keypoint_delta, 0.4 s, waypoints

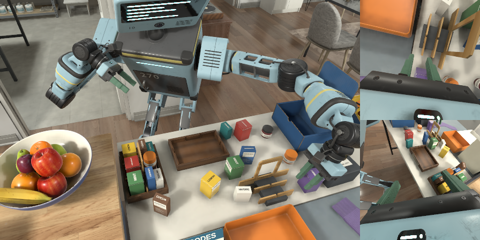R -190 553 792, 76 58 -29, -6 -38 -92, 110. L 419 684 452, -33 94 -11, -28 1 96, 32. Base. Camera 786, 1 68 73, 100 -1 0

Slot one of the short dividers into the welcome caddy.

R500500500 L472566502501501500502502500 B500500500
